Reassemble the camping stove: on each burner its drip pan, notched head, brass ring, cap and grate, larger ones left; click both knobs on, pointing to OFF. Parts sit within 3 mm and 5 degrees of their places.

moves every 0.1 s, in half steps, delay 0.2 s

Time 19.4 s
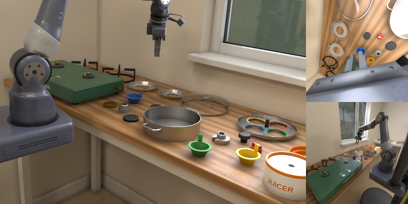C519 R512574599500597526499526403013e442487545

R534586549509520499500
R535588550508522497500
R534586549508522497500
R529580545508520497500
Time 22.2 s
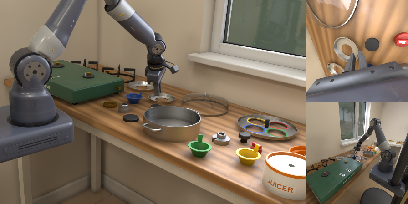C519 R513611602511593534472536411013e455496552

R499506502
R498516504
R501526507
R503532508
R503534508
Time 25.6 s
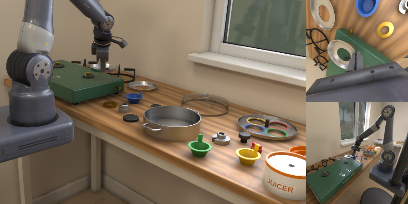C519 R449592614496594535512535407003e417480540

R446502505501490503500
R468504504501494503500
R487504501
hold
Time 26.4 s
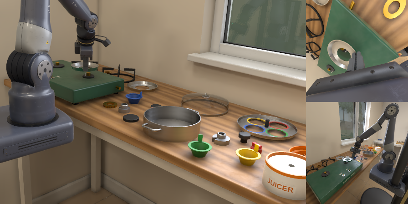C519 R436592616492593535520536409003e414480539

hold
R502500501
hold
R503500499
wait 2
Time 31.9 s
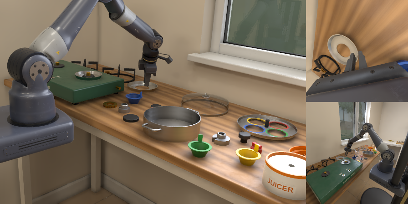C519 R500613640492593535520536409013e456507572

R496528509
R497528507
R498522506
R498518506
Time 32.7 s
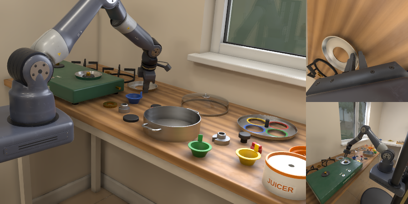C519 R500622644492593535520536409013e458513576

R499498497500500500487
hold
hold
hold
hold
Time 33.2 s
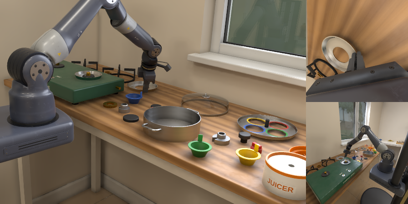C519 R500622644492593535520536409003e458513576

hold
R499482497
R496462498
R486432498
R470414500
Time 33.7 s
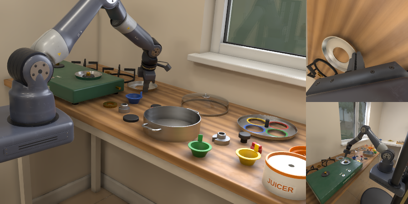C519 R500621644492593535520536409003e458512576

R447418502
R425430503
R408446507
R402462506
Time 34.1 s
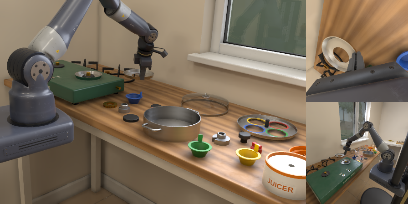C519 R493605644493593535520536409003e450503571

R396476506
R396484506
R395490508
R396494506
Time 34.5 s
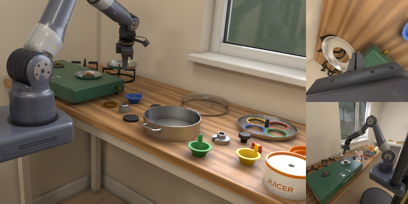C519 R469596646493593535520535409003e433492566

R393496507
R396496506
R394496505
R393494507
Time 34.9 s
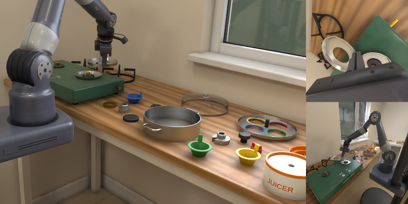C519 R445595648493593535520536409003e423488564

R393496507
R396496506
R396496506
R397496507
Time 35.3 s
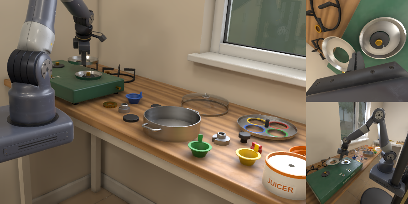C519 R422594650493594535520535409003e413487563

R402496506
R413496505
R440496503
R465496500
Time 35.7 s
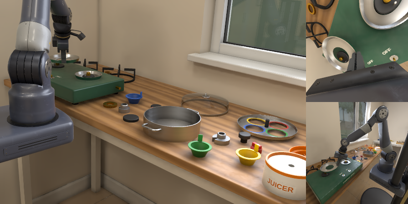C519 R402594652493594535520535409003e407487564

R485498500
hold
hold
hold
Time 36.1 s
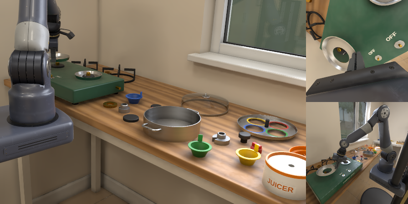C519 R392594652492593535520536409003e404487564

hold
hold
R503498497
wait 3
R503500508
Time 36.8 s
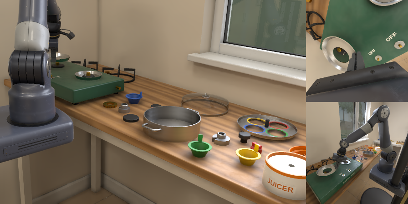C519 R393594652492593535520536409003e404487564

R507502518502500501500
R511514526
R511526526
R506528516
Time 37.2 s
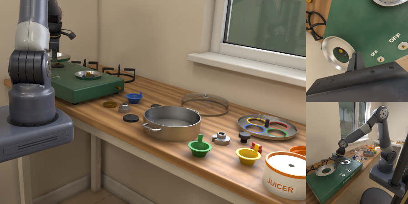C519 R394595656492593535520536409003e404489568

R503524503
R501520498
R501518498
R501516498
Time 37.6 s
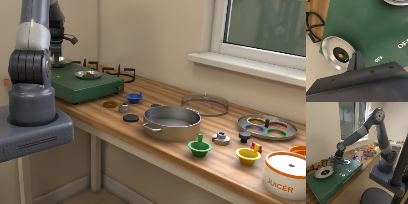C519 R395601658492593535520536409003e404492573

R501514498
hold
hold
hold
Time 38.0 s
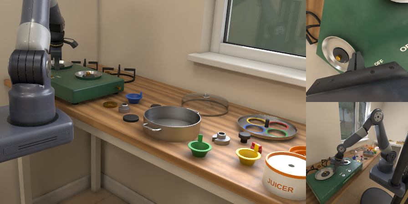C519 R395604658492593535520536409003e404493574

R501500498500500500510
hold
hold
hold
R500490494
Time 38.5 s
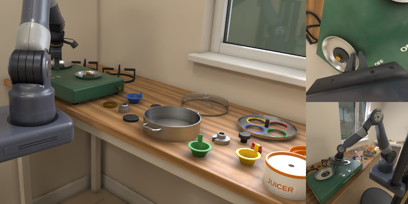C519 R395604658492593535520536409013e404493574

R502474490
R516462478500500500530
R539460460496500500500
R561468443492500499500
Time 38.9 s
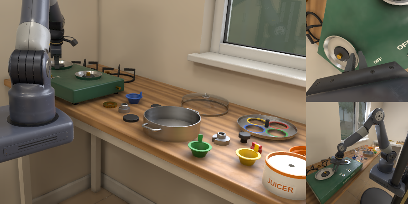C519 R396600656492593535520536409015e405490570

R574480432490500498500
R580492423490500498500
R580500423490500498500
R582504424491500496500
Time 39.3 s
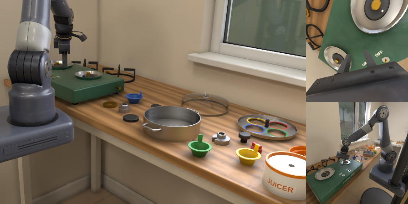C519 R411595642493595529520530407043e410485559

R579506425491500496500
R580508423488500497500
R582508424488500497500
R582510424491500496500
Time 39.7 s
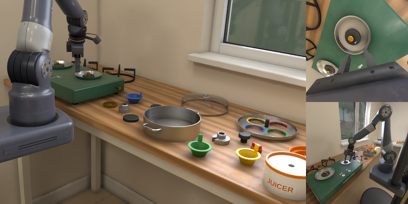C519 R429596625495597522521523405043e415482551

R583508422491500496500
R582508424488500497500
R581510426488502497500
R582510424489500495500
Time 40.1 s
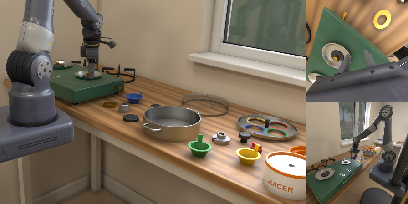C519 R447598609496599515521515404043e419481546

R583510422489500495500
R581512426490500498500
R583514426490500498500
R580518428489500495500
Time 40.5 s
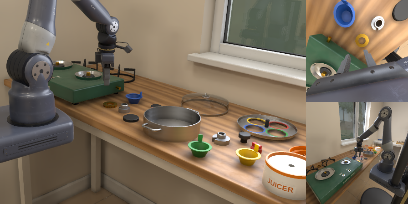C519 R462600594498600508521509403043e423482544

R574524433489500495500
R553528451
R527528477496500498500
R509520493
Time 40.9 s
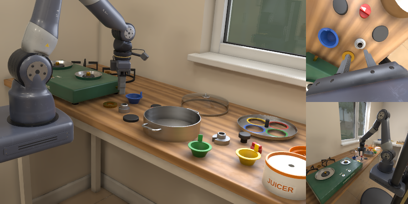C519 R479606579499600501521502402043e433484544

R503510497
R501502498
hold
hold
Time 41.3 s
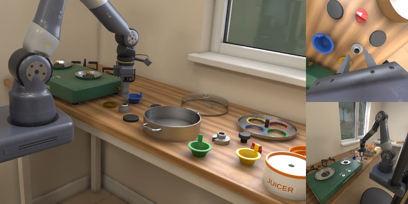C519 R480608578499600500522500402043e436485545

hold
hold
R500500500
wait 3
R498506499
R498514499
R498524499
R498530499
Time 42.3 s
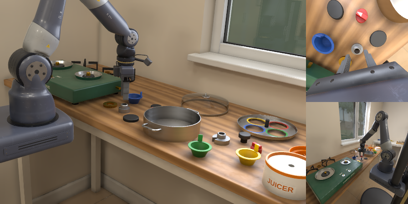C519 R480609578500600500522500402043e437486546

R501530498
R501528498
R499520497
R498514499
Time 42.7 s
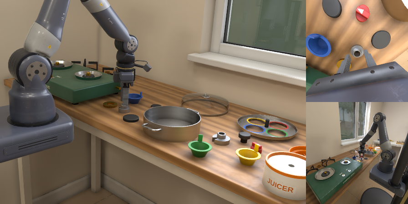C519 R480616578500600500522500402043e441488549

hold
hold
R501498498501500498473
hold
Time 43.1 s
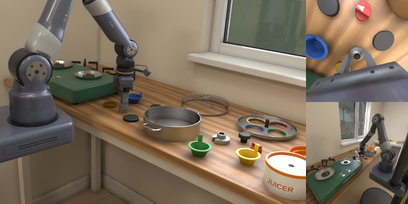C519 R480619578500600500522500402043e442489550

hold
R500500500
hold
hold
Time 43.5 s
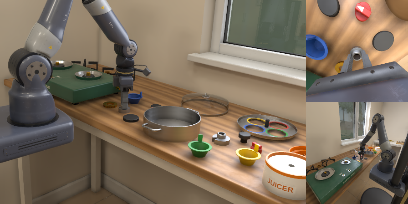C519 R480619578500600501522500402028e442489550

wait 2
R498484499
R497464501
R491438511500494500500
R480422526500488500500
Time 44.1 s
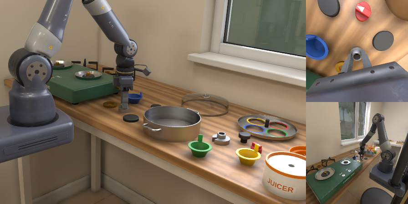C519 R480616578500600501522501402028e440487549

R464426545500480500500
R452438562499472502500
R446454573499466502500
R442466575500466500500
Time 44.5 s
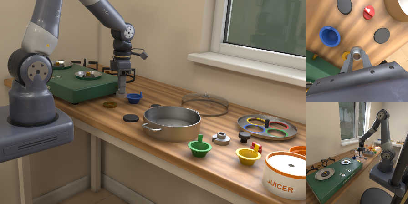C519 R474601586501600500533500406028e428483545

R439474578500464500500
R441480579502464501500
R442484580501464503500
R441488579501464503500
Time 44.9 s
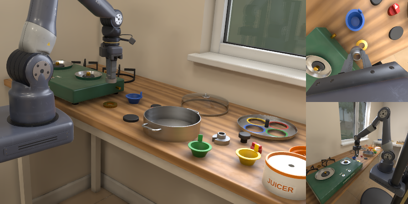C519 R461594603501600500557499418028e423483549

R441488579502464501500
R441486577500464500500
R446488571500468500500
R454490563502472501500
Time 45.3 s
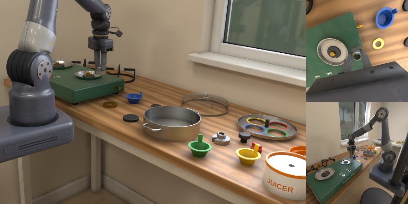C519 R448591621500600500577500437028e420485557

R466492544502480501500
R481494525502488501500
R492496510
hold
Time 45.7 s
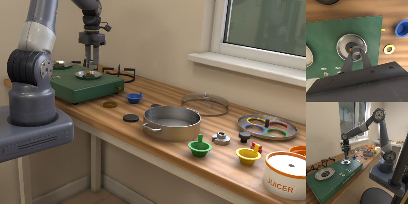C519 R439589633500600500588500452028e418487563

R501498498500500500500
hold
R499500497
R496504498
R491510501
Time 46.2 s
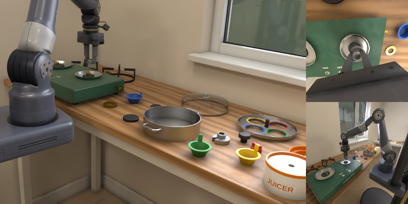C519 R438589634500600500588500453028e418487563

R488520502
R488526502
R494526500
R498520499
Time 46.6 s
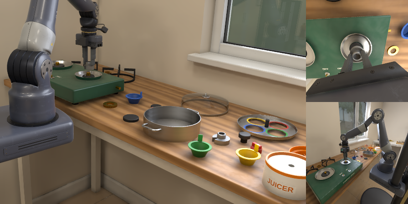C519 R436593635500600500588500453028e418488566

R501516498
R499516497
R499514497
R501512498
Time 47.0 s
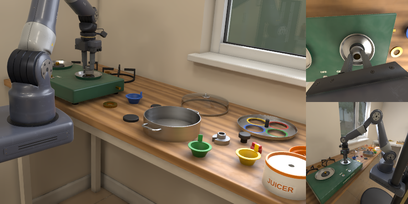C519 R435598635500600500588500453028e418489568

hold
hold
R501500498500500500515
hold
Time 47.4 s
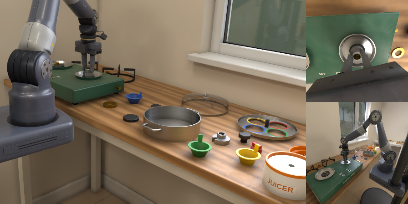C519 R435599635500600500588500453028e419490569

hold
hold
R501496498
R501482498
R503466493
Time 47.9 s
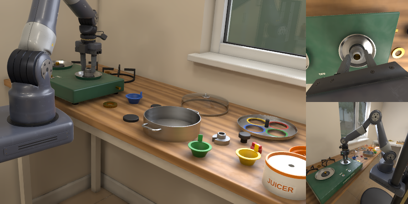C519 R435599635500600500588500453043e419490569

R520462478
R543468460
R563480442
R574492432
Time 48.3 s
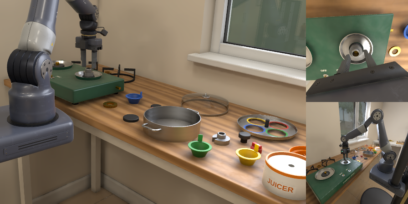C519 R437594633500600500588500453043e418488565

R581500426
R582504424
R579506425
R581508426
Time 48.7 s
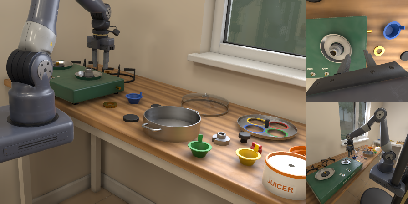C519 R455592617500600500588501453043e424484554

R580508428
R579508427
R581508426
R583508426
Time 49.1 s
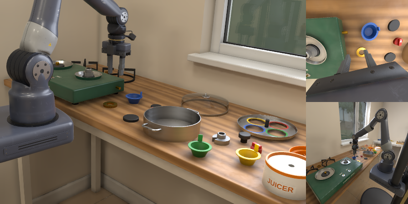C519 R473593601499600500588501453043e429484549

R583508426
R580510428
R581510426
R580508428
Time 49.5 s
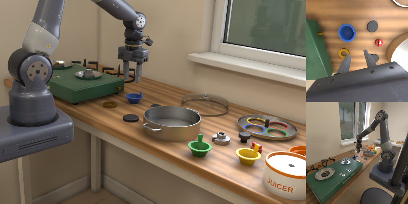C519 R491595585499600500588501453043e437485545

R580508428
R580508428
R580510428
R579510427
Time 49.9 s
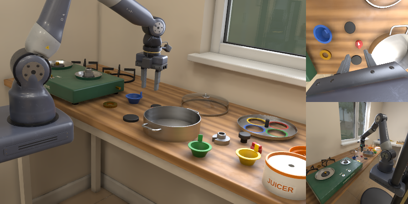C519 R509597569500600500588501453043e448489541

R579508427
R581508426
R580508429
R580508428
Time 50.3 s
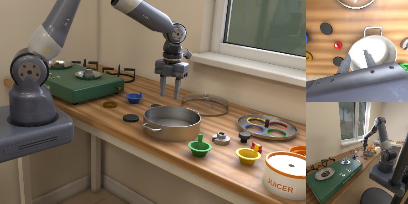C519 R525599554500600500588501453043e456493537

R580510428
R579510427
R578510429
R578510429
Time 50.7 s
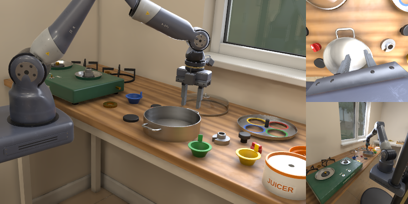C519 R545602537499600500588501453043e472505530

R572514433
R562516441
R540518462
R517518485
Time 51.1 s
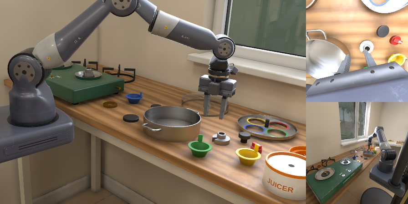C519 R560604523499600500588501453043e481515524

R503512497
hold
hold
hold
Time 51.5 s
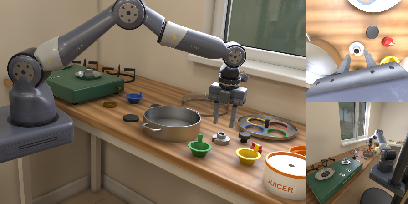C519 R565609518500600500588500453043e486522522

hold
hold
R497496501
hold
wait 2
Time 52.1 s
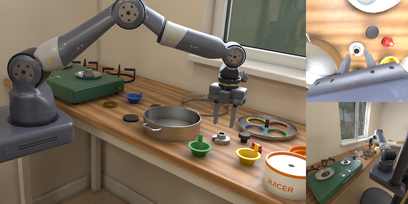C519 R565608518500600500588500453043e485521522

R496506500
R496514500
R496524498
R496530498
R496532498
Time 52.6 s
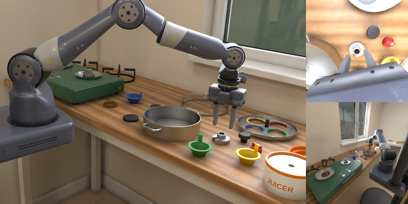C519 R565610518500600500588500453043e486522522

R497528501
R498520499
R498514499
hold
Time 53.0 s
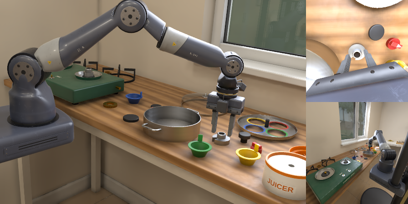C519 R565617518500600500588500453043e487525522

hold
R497498501500500500473
hold
hold
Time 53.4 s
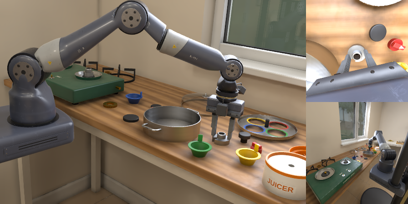C519 R565619518500600500588500453043e487525522

hold
hold
hold
hold
